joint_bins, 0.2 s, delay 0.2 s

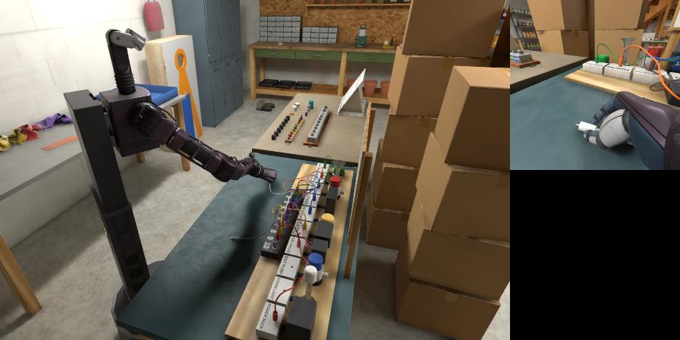R joints 45 30 -76 69 -2 -41 136, 621 -141 12, 45 46 -77, 71 -70 0, 2, tips 14 29 104, 13 50 105, 5 37 59, -8 34 53, -18 33 48. Torso joints 741. Base. Camera -213 -1215 838, 49 72 -50, 82 -57 -2

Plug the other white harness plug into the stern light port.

139 149 125 162 153 107 108 0 128 123 131 127 133 131 128 128 127 128 128 127 127 128 127 128 128 128 128
